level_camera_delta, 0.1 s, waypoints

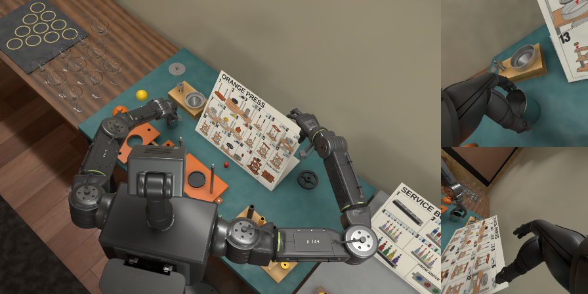R 308 1246 839, -16 91 39, -35 -42 84, 81, tips 13 -7 104, 20 86 105, 5 86 105, -9 33 55, -18 32 50. L -133 1566 1096, 0 100 -1, -22 -1 -98, 67, tips 13 0 104, 20 -79 105, 5 -79 105, -8 -34 56, -18 -33 50. Base. Camera 1622, 4 85 52, 100 -5 0

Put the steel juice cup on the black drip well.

R500500500t499499500i500500500m500500500r500500500l500501499 L500504500501501500501t500501500i500500500m501499500r500500500l501500500 B500500500
